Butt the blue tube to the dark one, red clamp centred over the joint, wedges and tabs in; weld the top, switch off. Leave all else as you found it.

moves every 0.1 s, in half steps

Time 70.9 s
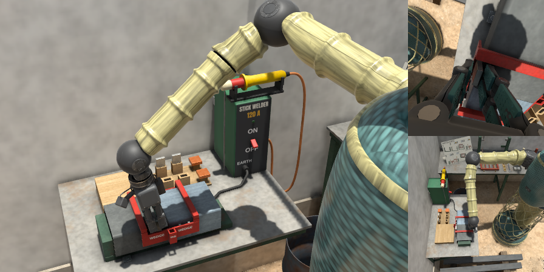C533 R462727496516599506464500593022e543598528

R499458509e517476506
R498454522500500500512e522478509
R495470553e523490512
R492492580e524506515
R493506597e523518517
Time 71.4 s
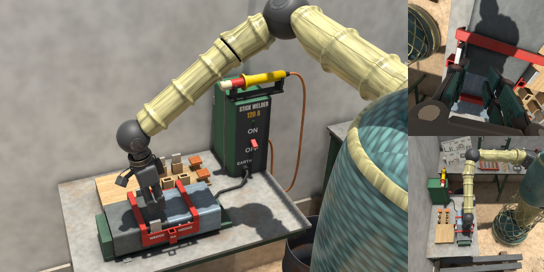C533 R461720510516599505464501593034e548594531

R493510605e523522517
R492510603e518524513
R492510603e514526511
R492512603e506532509
R492512603e503534507
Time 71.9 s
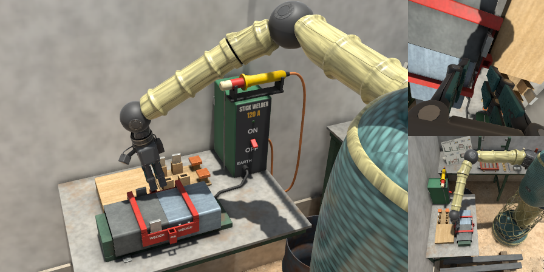C533 R459723539516599505464501593034e552602534

R492510606e498532503
R492510606502502501500e493532500
R492510603e491540499
R492512603503500499500e487544494
R492512603e478548491
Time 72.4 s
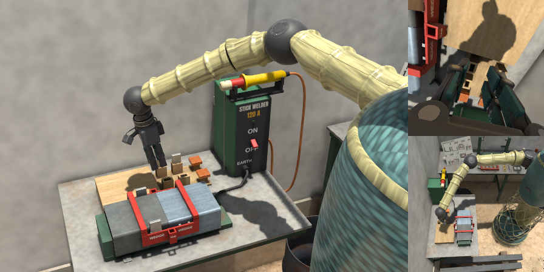C533 R457726568517598505465501594034e551613534

R489510600
R492508580
R494504555
R496502528
hold
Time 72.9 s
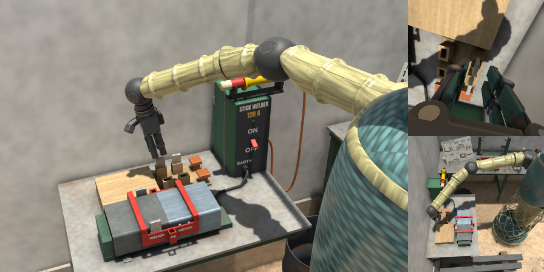C533 R456728584517598505465501594034e544623530

hold
hold
hold
hold
R498512499
R499526497
